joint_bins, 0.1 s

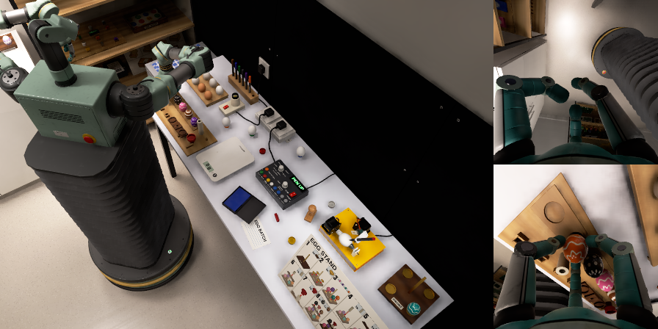R joints 79 23 -105 85 -124 84 -29, 523 -107 46, 0 0 -100, -34 -94 0, 34, tips 0 -26 146, 22 13 146, -20 12 147. L joints 103 61 -97 119 -118 110 -68, 419 301 266, 0 0 -100, -1 -100 0, 10, tips 0 0 147, 16 -10 109, -16 -10 108. Torso joints 392. Base. Camera -769 -753 1362, 57 12 -81, 20 -98 0

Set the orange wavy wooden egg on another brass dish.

134 138 128 137 131 132 124 34 128 128 128 128 128 128 128 128 128 128 128 128 128 128 128 128 18 128 128 128 128 128 128 128 128 128 128 128 128 128
